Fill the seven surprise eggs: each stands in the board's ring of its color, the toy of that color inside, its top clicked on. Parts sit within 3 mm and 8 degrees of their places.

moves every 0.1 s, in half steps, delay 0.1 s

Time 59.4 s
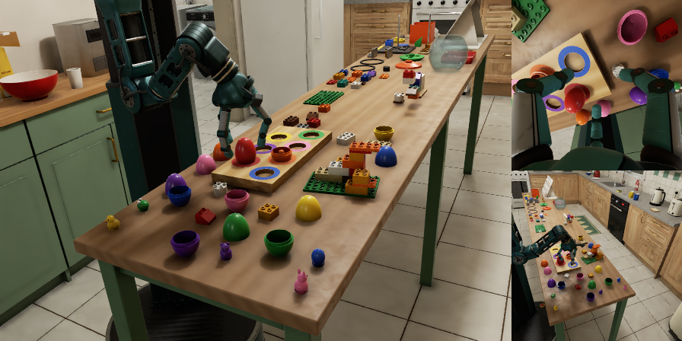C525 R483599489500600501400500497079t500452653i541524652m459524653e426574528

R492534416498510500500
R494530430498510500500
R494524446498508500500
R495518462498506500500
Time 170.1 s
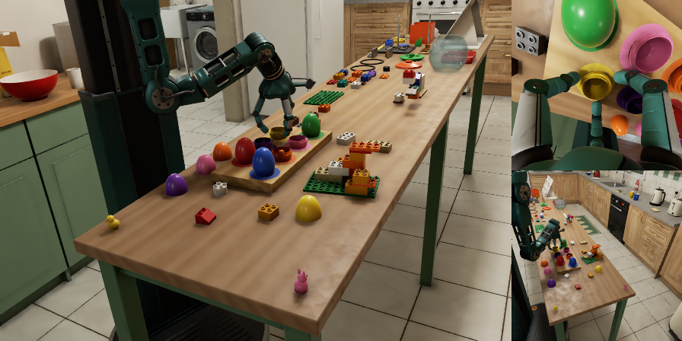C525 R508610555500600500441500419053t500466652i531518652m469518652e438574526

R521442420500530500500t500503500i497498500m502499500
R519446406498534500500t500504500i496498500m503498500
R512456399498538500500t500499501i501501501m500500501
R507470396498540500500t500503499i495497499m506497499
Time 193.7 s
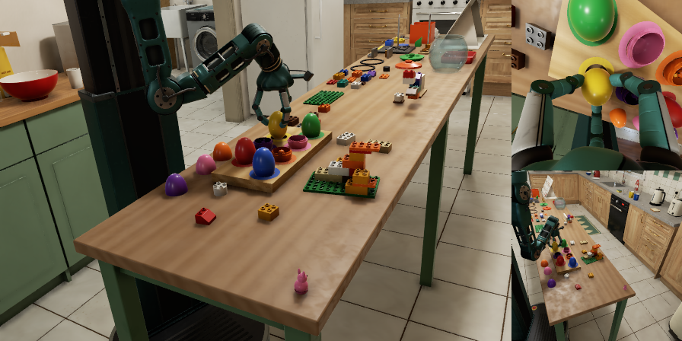C525 R507607557500600500443500418043t500470652i526515652m474515651e438574527

hold
R498510500
R498518500
R498518500
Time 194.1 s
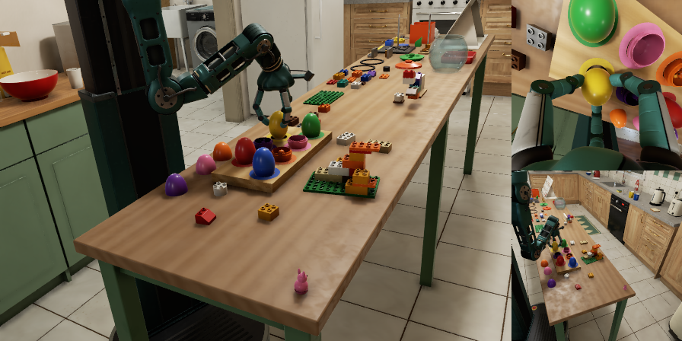C525 R507608557500600500443500418043t500470652i526515652m474515651e437574526

R500514502
hold
hold
hold
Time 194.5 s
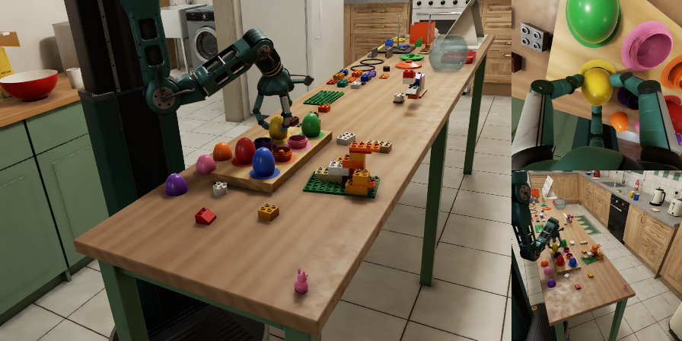C525 R507610557500600500443500418043t500470652i526515652m474515651e437574526

Rt500515494i480489491m518490492
Rt500505498i493496498m506496498
Rt500499500i501500500m499500500
Rt500499500
Rt500499500i501501500m499501500
Rt500498500i502501500m499501500
Rt500494500i505503500m495503500
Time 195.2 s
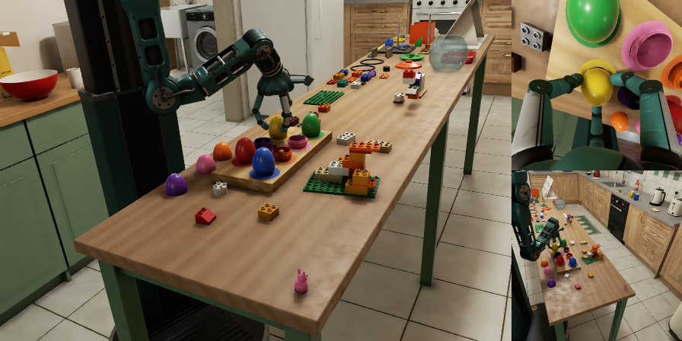C525 R507610557500600500443500418049t500468652i529517652m472516652e437574526

Rt500492500i507504500m492504500
Ri505503500m494503500
Rm497502501
hold
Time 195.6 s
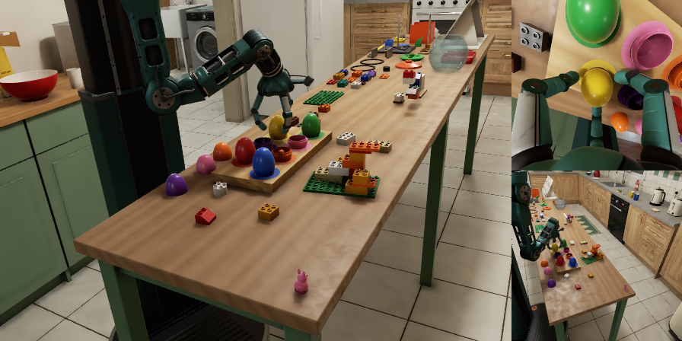C525 R507611557500600500443500418064t500460652i535520652m465520652e437574526

hold
R501480496t500505500i496498500m504498500
R504460487500504500500t500510501i491495501m509495500
R511452464500514500500t500502500i496498500m504497499
R517458439500524500500t500509497i488493496m513492496
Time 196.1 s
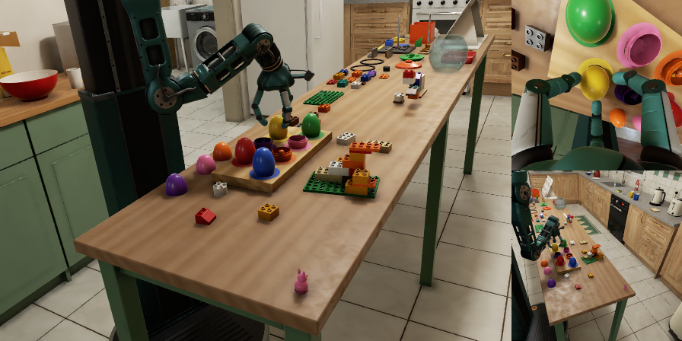C525 R508604554500600500440500420051t500467653i529517653m471517652e439574527

R522474418500532500500t500503500i498499500m503499500
R525488407498538502500t500504499i496498499m504498499
R524496402498540500500t500509497i488493496m510494496
R522498402498540500500t500499501i501501501m499501501
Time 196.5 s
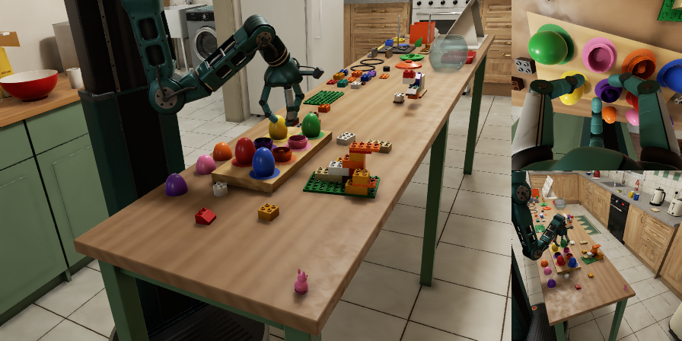C525 R513600536500600501422500438037t500472651i523513650m478513650e441574526

R520500400498540500500t500505500i494497499m506496499
R518500398498540500500t500496502i507504503m494504503
R517500394498540500500t500498501
R517500394498540500500i505503502
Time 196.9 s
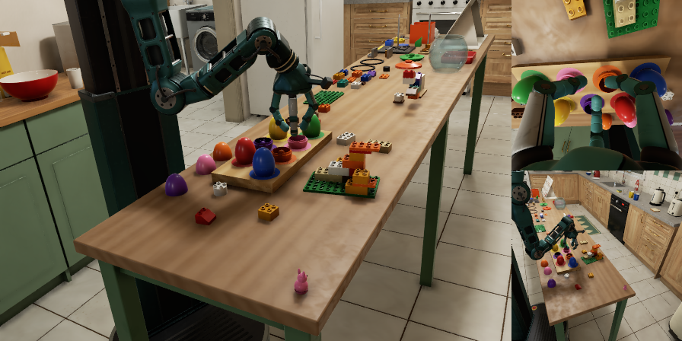C525 R517600514500600501407500463038t500472652i523513652m477513651e445574523

R515500391498540500500
R512500387498540498500
R509500383498540498500
R507500384498538500500
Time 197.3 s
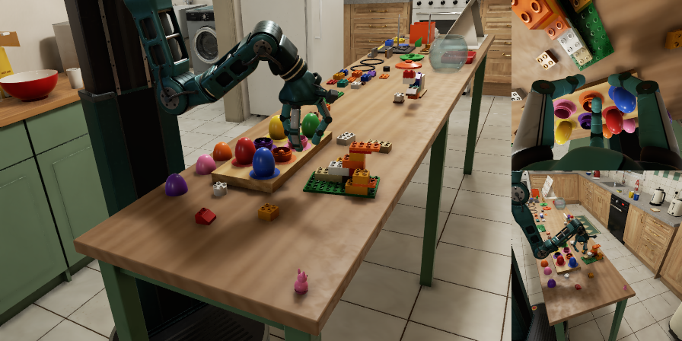C525 R519601494500600500401500488042t500471652i525515653m475514652e449573519

R503500384498536500500
R501500383498536500500
R499500383500534500500
R497498383500532500500
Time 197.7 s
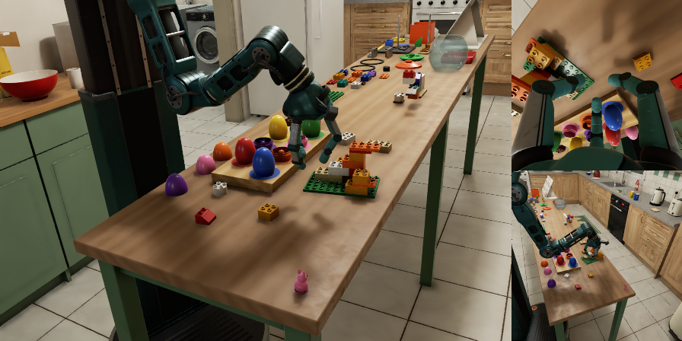C525 R520601466500600501402500517042t500471652i525515653m475515652e457570508

R493498384498530500500
R491500382498530500500
R487500383498528500500
R485500385498526498500
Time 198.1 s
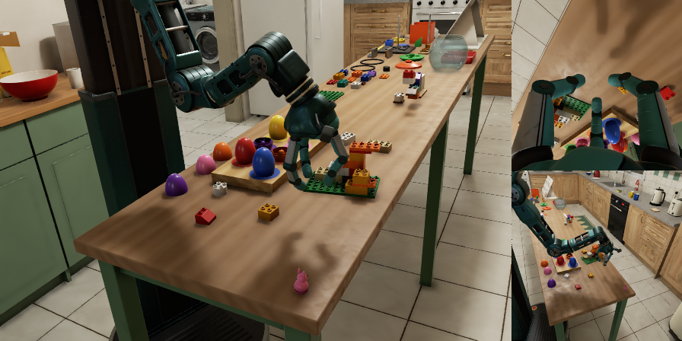C525 R518601442499600501408499538042t500471652i525515653m475515652e462564495

R481504385498526498500
R479510386498526500500
R476518388498524500500
R476524392498522500500
